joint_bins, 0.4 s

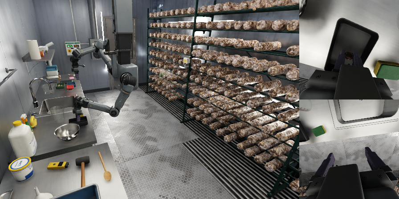R joints -19 135 25 108 -73 39 132, 435 -385 1269, 0 0 -100, 0 -100 0, 94. L joints 22 -6 -27 91 2 -106 33, 524 36 961, 14 1 -99, 14 -99 1, 25. Torso joints 512. Base. Camera 577 1606 1823, -44 -80 -41, -88 48 2

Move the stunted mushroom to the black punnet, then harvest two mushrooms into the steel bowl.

128 128 128 128 128 128 128 255 128 125 132 113 128 137 124 64 128 128 128 128
